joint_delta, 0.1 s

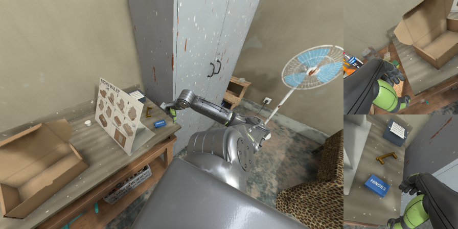R joints -42 53 47 126 45 -74 43, 317 -504 176, 4 4 -100, 82 -57 1, 70, tips 15 4 125, 21 89 126, 4 89 126, -13 90 121, -28 91 108. L joints 60 68 -54 97 86 -57 6, 528 321 254, 2 -19 -98, -94 34 -8, 34, tips 15 -22 124, 21 -71 126, 4 -71 125, -13 -72 121, -28 -74 110. Torso joints 457. Base. Head -60 43. Camera 61 -72 662, 37 -63 -68, -87 -50 0

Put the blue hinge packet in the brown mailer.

R559550418447487528547500t500500500i500500500l500500500 L500500500500500500500499t500500500i500499500m500500500r500500500l500501500 B500500500 E501500
